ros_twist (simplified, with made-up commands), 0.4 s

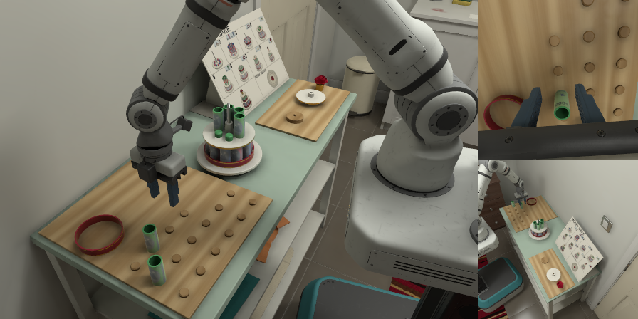R 584 173 872, 0 -1 -100, -98 22 0, 44. Base. Camera 238 690 1447, 25 -75 -62, -95 -32 0

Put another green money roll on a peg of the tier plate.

twist: {linear: {x: 0.029, y: 0.131, z: -0.037}, angular: {x: 0.00, y: 0.01, z: -0.30}}
gripper: {position: 0.044}
cmd_vel: {linear: {x: 0.000, y: 0.000}, angular: {z: 0.000}}
